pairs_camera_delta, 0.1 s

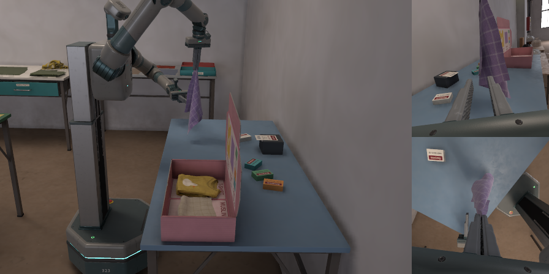R -56 -380 1997, -10 87 48, -90 12 -41, 2. L -89 -209 2188, 49 39 -78, -87 15 -48, 31. Base. Camera 752, 3 -94 -34

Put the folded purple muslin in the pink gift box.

R: position x=+0 y=+0 z=+0 rotation rx=+0.0 ry=+0.1 rz=+0.0 grip=-2 | L: position x=+10 y=+3 z=-15 rotation rx=-1.1 ry=+0.7 rz=-0.5 | base forward=+0 left=+0 turn_left=+0.0
